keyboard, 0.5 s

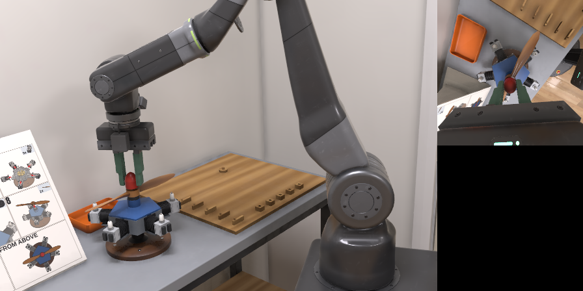R -212 449 1094, 0 100 0, 98 0 -18, 26. Base. Camera 1424, -2 33 94, 100 6 0

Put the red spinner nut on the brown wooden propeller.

> d1 s1 e62 x26
